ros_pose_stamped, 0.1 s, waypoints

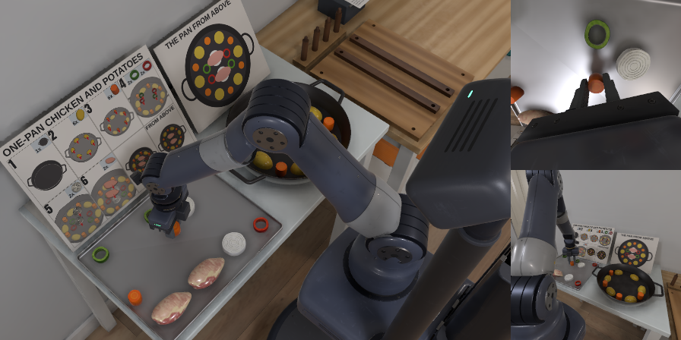R 484 224 896, 0 1 -100, 39 -92 -1, 28. Base. Camera -67 578 2072, 36 -43 -83, -75 -66 1
pose: {position: {x: 0.4845, y: 0.2242, z: 0.8957}, orientation: {x: -0.980, y: -0.199, z: -0.001, w: 0.005}}
gripper: {position: 0.0278}
base: {forward: 0.0000, left: 0.0000, turn_left: 0.000}

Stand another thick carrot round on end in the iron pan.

pose: {position: {x: 0.4845, y: 0.2242, z: 0.9257}, orientation: {x: -0.981, y: -0.195, z: -0.002, w: 0.000}}
gripper: {position: 0.0253}
base: {forward: 0.0001, left: 0.0004, turn_left: 0.000}
